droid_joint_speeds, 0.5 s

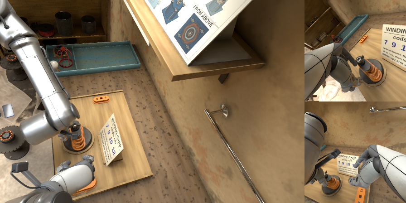R joints 43 50 -20 144 -132 95 -76, 471 -94 1061, 20 63 -75, 95 -31 -1, 19, tips 15 26 134, 16 76 135, 6 47 80, -11 43 71. L joints 109 33 -105 110 -99 88 -32, 509 75 959, 1 0 -100, -62 -78 -1, 24, tips 14 -22 134, 18 -76 135, 7 -48 80, -11 -43 72. Torso joints 710. Camera 409 -359 1674, 51 39 -76, 75 -64 18

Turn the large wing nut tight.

[-0.01, 0.01, 0.01, 0.00, 0.00, -0.01, 0.00, 0.82, 0.000, 0.000, 0.000, 0.000, 0.000, 0.000, 0.000, 0.000, 0.000, 0.000, 0.000, 0.000, -0.08, -0.13, 0.02, -0.55, 0.22, 0.13, 0.01, 0.75, 0.000, 0.000, 0.000, -0.003, -0.007, -0.001, 0.000, 0.000, 0.000, 0.000, 0.000, 0.000, 0.000]
